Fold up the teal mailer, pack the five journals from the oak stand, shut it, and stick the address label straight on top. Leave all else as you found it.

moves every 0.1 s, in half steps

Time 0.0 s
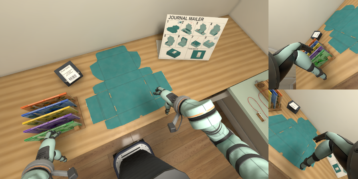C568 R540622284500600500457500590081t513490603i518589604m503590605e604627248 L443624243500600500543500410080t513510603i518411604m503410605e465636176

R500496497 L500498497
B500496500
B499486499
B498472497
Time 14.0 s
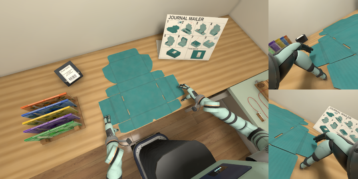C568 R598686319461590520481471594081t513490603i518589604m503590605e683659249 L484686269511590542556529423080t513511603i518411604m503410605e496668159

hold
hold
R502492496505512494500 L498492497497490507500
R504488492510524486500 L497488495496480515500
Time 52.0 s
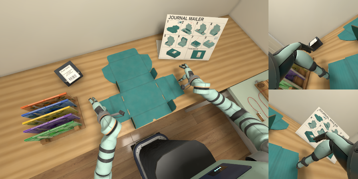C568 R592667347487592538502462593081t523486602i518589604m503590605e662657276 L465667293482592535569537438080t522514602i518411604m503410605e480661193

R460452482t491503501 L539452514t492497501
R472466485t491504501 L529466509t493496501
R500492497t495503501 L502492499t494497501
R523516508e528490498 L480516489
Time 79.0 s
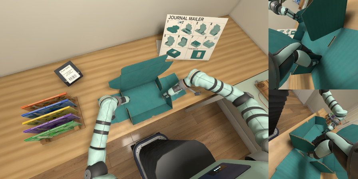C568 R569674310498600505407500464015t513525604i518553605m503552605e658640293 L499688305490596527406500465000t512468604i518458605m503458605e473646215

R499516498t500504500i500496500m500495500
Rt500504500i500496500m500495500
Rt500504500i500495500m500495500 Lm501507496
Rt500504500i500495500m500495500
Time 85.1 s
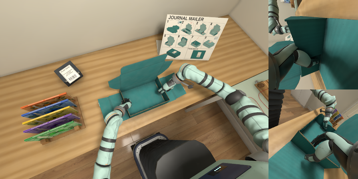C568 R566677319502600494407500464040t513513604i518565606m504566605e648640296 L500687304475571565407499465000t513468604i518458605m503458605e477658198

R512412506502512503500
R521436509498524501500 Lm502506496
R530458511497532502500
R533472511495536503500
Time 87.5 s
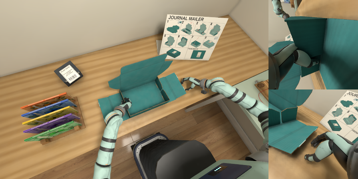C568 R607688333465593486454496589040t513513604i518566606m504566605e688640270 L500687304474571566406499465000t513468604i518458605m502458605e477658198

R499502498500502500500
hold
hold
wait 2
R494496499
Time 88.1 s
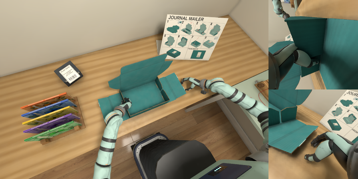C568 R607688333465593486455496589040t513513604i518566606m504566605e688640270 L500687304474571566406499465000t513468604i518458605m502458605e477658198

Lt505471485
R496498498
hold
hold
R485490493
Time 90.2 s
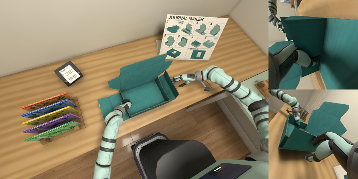C568 R581665326465593489408467520040t513513604i517565605m504566605e676638284 L500687304474571566406499465000t512468604i518459605m507459605e477658197

R461486491513466508500i501502500
R461488491513466508500
R460492492513468508500
R456500490513470511500
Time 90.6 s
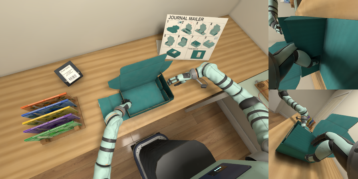C568 R573663324462592489408461492040t513513604i518565605m504566605e666641288 L500687304474571566406499465000t512468604i518459605m507459605e477658197

R452508488510470515500
R453524489506470513500
R456538490503472508500i500502500 Lt505471485i497519490m497508495
R470550492507482495500
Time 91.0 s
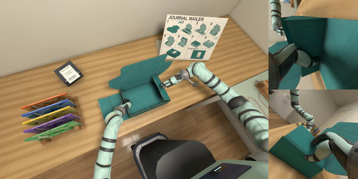C568 R563668322456588484417453469040t513513604i518566605m504566605e653646290 L500687304474571566407499464000t512468604i518459605m505458605e477658198

R483556493514494488500
R494552495523500484500 Lt506471485m502506497
R502540496529502482500i500499500m499499501
R507532500533504484500
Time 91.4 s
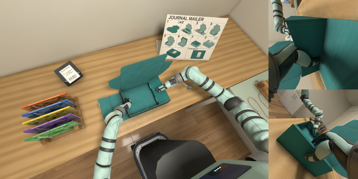C568 R561679321466594497414467461042t513513604i518568605m504567605e651648289 L500687304474571566406499465000t513468604i518459605m504458605e477658198

R509528499533506484500 Lm501508496
R500524497527506479500i499497500
R490522497520508473500
R488516496517508476500 Lm498509495
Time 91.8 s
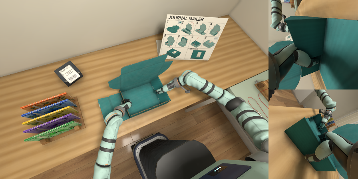C568 R561685322481597518409489460041t513513604i517567605m503566606e652647289 L500687304474571566406499465000t513468604i519459605m506458605e477658198

R488510496513506481500i500497500m501499500
R493504497506504488500
Lm502506496
Ri500498500
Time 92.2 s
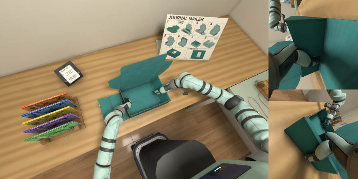C568 R560686321490597524407500463040t513513604i517566605m504565606e650646291 L500687304474571566406499465000t512468604i519459605m502459605e477658198

Rm500500499
Ri500499500m500497499
R502500499498500497500m500495500
R503502498495502493500i501500500
R502502499497502492500t500506500i500496500m500499500
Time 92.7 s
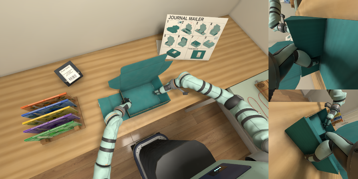C568 R561687321492597522407501463039t513513604i517565605m504563606e650646291 L500687304474571566406499465000t512468604i519459605m502458605e477658197

R503500500501502492500t500508499
R503500500503502493500t500508499i500495499m500499499
R500500500501502494500i500494499m500497499
R500498500501502494500m500496499
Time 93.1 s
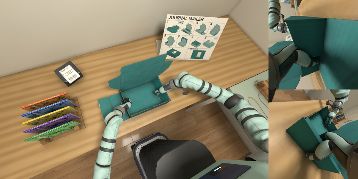C568 R561687322497597523407506464031t513519604i518562605m504562605e649645292 L500687304474571566406499465000t512468604i519459605m502458605e477658197

R500498500501500494500t500503500
R500498500504500495500t500504500i500495500m500497500
R500498500504502495500
R502498499
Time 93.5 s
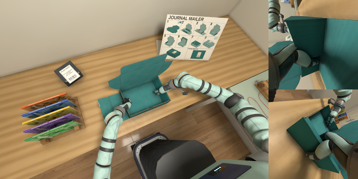C568 R562687322501597524407510465026t513521604i518560605m504559605e649644293 L500687304475571566406499465000t512468604i519459605m502458605e477658197

R502498499500500497500
R500498500500500497500t500504500i500495499m500496500
R500498500502502496500t501504499m500496499 Lt505471485i497520489m502507496
R502498499t501506499i500493499m500496499
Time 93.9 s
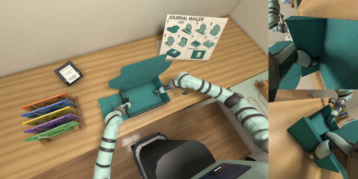C568 R562687322502597525407511465022t513523604i518558605m504557605e648643293 L500687304475571566406499465000t512468604i518459605m502458605e477658197

R503500500t501507499i499493499m500496499
R503500500498500501500t500507498m500496499
R503498500t500508498i500493498m500496499
R503500500500498503500t501509498i500493498m500496499
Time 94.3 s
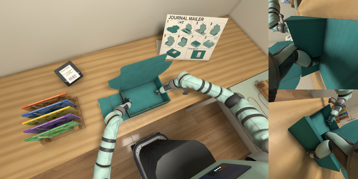C568 R563687322502597524407511465014t513527603i517554605m504554604e649643293 L500687304475571566406499465000t512468604i518459605m503458605e477658197

R503498500499498506500t501509498i500493498m500496499
R503498500496500505500t501510497i500494498m500496499
R502498499495500506500t501510497i500494498
Rt501511497i500493498m500497500
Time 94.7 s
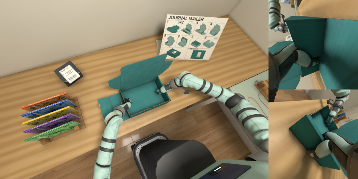C568 R564688323498598522407506465007t513530602i518549604m504550603e651644292 L500687304475571566406499465000t512468604i518459605m503458605e477658197

R499498498498498501500t501511496m500497499
Rt501512496i499493498m500496499
Rt502514495i499491497m500495498
Rt502515494
Rt502517493i500490496m500494498
Rt502518493i500489496
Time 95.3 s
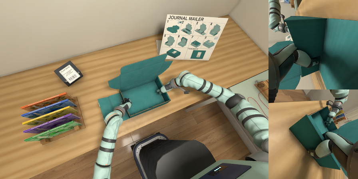C568 R564688323497598521407505464004t513531603i518548604m503549603e651644292 L500687304475571566406499465000t512468604i518459605m503458605e477658197

R498502497506500505500t502517494i499490496e505516487
R500506497515498511500t501514495i499492497m501496498
R502510496518498514500t501512496i499494498m501497499
R503512498518498514500t501511496i500495498
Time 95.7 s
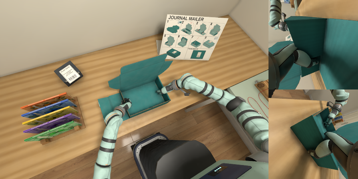C568 R564688322489595529407501463004t512531603i517547604m504548604e654648289 L500687304474571566406499465000t512468604i518459605m503458605e477658198

R503514498516496513500t502509497i500496499m500498499
R502516499516498513500
R502516499510498507500m500499500
Rt501509497i500497499
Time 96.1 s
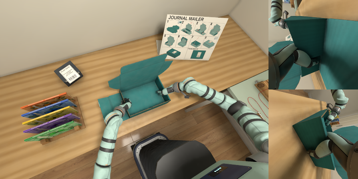C568 R563688322482591538407497462005t512529603i518547604m504548604e657651285 L500687304474571566406499465000t512468604i518459605m503458605e477658198

R503518500504498502500
hold
hold
R504518499506498505500t501508498i500498499
R504520499t501507499i500499500m500501500
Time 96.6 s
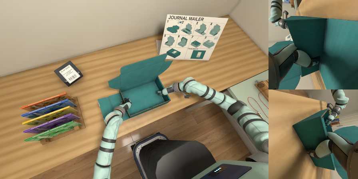C568 R563688322482591538407497462006t512529603i518547604m504548604e657651285 L500687304474571566407499465000t512468604i518459605m503458605e477658198

R504522499509496506500t501506499
R504522499510496507500t501505499i499500500
R504524499
R506526501510496507500
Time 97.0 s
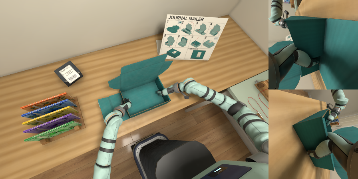C568 R563688322481590539407497462008t512527604i517547604m504549604e657652284 L499687304474571566406499465000t512468604i518459605m503458605e477658198

Rt501506498
Ri501501500
hold
hold
Rt500506499
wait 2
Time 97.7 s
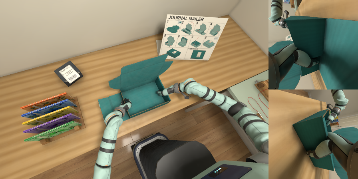C568 R563688322480589540408496462009t513527604i518548604m504549604e657652284 L500687304474571566406499465000t512468604i518459605m503458605e477658198

hold
hold
hold
hold
hold
Rt500506498
hold
hold
hold
hold
Rt500506499
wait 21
R502520503498500497500 Li498519490
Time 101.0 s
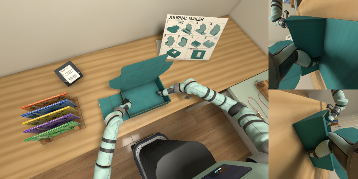C568 R563688322479589541408496462010t514526605i518548604m504549604e658652284 L500687304474571566407499464000t512468604i518459605m503458605e477658198

R498514504489500491500t499505499i500501501m500502501
R495506506485500489500t500501500i500504501m500504501
R493500505484502487500t500497500i500506501m500506501
R492494503482504486500t500496500i500507501
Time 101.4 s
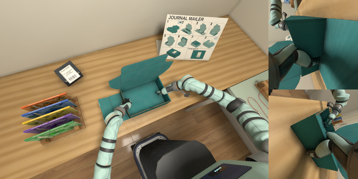C568 R563688322490595529407501463012t513526605i518549604m504552605e653648289 L500687304474571566406499465000t512468604i518459605m503458605e477658197

R493490500482504486500i500508501
R496490498489502491500t500498500i500504501
R499494498i500501500
hold
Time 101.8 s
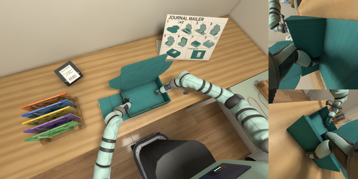C568 R562687322497598521407505465021t512522605i518556606m504555605e650645292 L500687304474571566406499465000t512468604i518459605m503458605e477658197

hold
Rt500501500
hold
R502502499
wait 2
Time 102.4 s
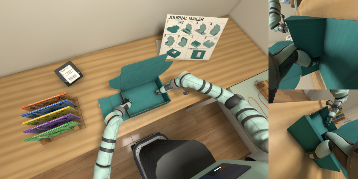C568 R563688322497598521407505465020t512523605i518556605m504555605e650645292 L500687304474571566406499465000t512468604i518459605m503458605e477658197

R500500500
hold
R499498498500500497500t500504500i500497500m500497500
R499498498504502492500t500506500i500495500m500495500
R499498498507502490500t500501500i500495500m500495500
R499498498506502491500i500495500m500495500
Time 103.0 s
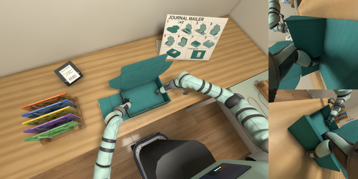C568 R563688322502597524407510466014t513525605i518552605m504551605e649644293 L500687304474570566406499465000t512468604i518459605m503458605e477658197

R500498500i500495500m500495500
R503500500500500500500i500495500m500495500
R503500500498498504500t500502500i500497500m500499500
R504500502t501513496i499494497m500497498
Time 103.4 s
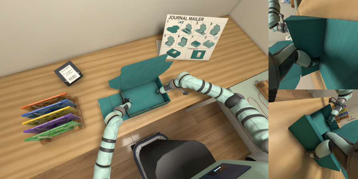C568 R563688322502597524407510465010t512524605i518547606m504547606e650644293 L500687304474570566406499465000t512468604i518459605m503458605e477658197

R506500501498500504500t502523492i499488494m500494496
R506500501496500505500t503528487i499483491m500491495
R504498502495498506500t503524489m500490495
Rt503524489i499482491m501489495
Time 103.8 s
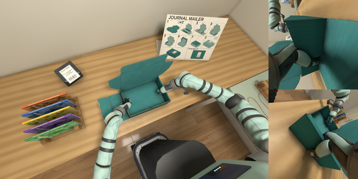C568 R564688322498598521407506464004t512531603i516547605m503547605e651645292 L500687304474570566406499465000t512468604i518459605m503458605e477658197

hold
hold
hold
R503502498507500507500t502521490i498484493m499491496
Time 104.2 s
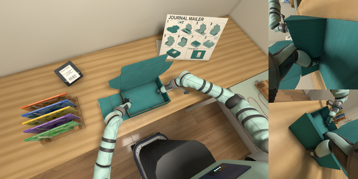C568 R564688322497598521407505464004t513531604i519547605m505547605e651645292 L500687304474571566406499465000t512468604i518459605m503458605e477658197

R505506497515498511500t501518492i498487494m499493496
R506510498516498513500t501515495i499489496m499493497
R504512499518498514500t502512496i502490496m500493497
R504514499518496514500t502510497i500491497e517530468
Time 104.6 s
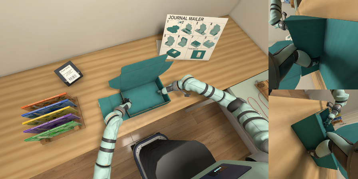C568 R564688322487594532407499463004t512530604i517547605m503547605e655649287 L500687304474570566406499465000t512468604i518459605m503458605e477658197

R507518500515496511500t502510497i500492497m501494497e514530468
R507518500510498507500m500496498e511520477
Rt501510496i499493497
Lt507471484
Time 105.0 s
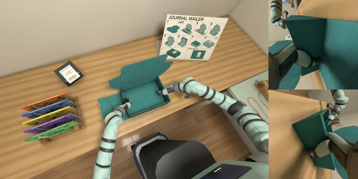C568 R564688322483591537407497463005t513529604i518546605m503547605e657651285 L499687304474571566407499464000t512468604i518459605m503458605e477658198

Rt501510497i499494498
Rt501509497i500495498m501497498
R508520501509498506500t501507498i500496498
R508522501t501506499i500496499m501498499
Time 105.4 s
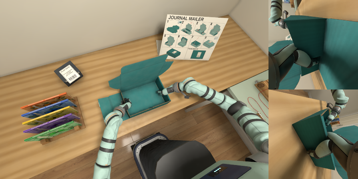C568 R564688322483591538407498463005t513529604i518546605m504547605e657651285 L499687304474571566407499464000t512468604i518458605m503458605e477658198

R507524500510496507500i499497499
Rt500505499m500498499
R508526501510496507500i500497499
R510528500511496509500
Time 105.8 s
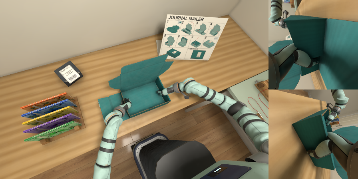C568 R563688322481590539407497463006t513528604i518546605m504547605e657652284 L499687304474571566407499464000t512468604i518458605m503458605e477658198

R510528500i500498499
Rt500505498
hold
Rt500505499
Rt500504500i500498500m500499500
R507522500503496500500t500501500i500499500
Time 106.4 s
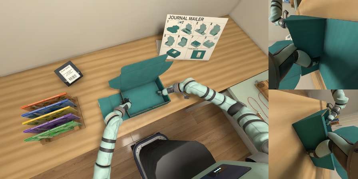C568 R563688322482591538407497463007t513527604i518547605m504547605e657652284 L499687304474571566407499464000t512468604i518458605m503458605e477658198

R503516500493498493500t500499500i500501500m500501500
R500510500489500491500m500501500
R498502501486502488500t501498500i500502500m500502500
R496496501484502487500t500497500i501503500m500503500
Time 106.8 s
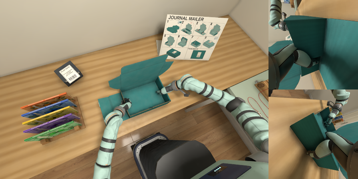C568 R563688322492596527407503464010t513526604i517547604m504548605e653648289 L500687304474571566406499465000t512468604i518458605m503458605e477658198

R494492499484502487500i501504501
R497492500489502491500t500499500i500503500
Ri500502500
Rm500500499
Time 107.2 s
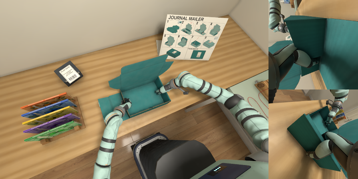C568 R563688322498598521406505465016t513524604i518552605m504552606e650645292 L500687304474570566406499465000t513468604i518458605m503458605e477658197

Ri500500499
R500498497502500499500t500504500i500498500
R499498498505502494500t500506500i500501500
R500498500507504490500t500501500m499500500
